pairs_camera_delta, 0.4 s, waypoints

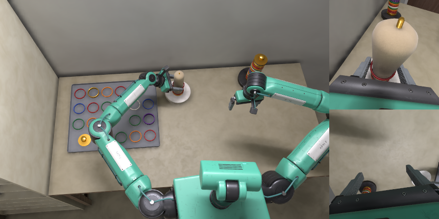R 361 -17 1336, 0 41 91, -99 13 -6, 110. L 77 -144 1609, 79 6 61, 24 89 -39, 66. Base. Camera 2281, 0 -41 -91

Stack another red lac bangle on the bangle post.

R: position x=+0 y=+0 z=-1 | L: position x=-1 y=+21 z=+46 rotation rx=+0.1 ry=-0.1 rz=-0.1 grip=+18 | base forward=+0 left=+0 turn_left=+0.0
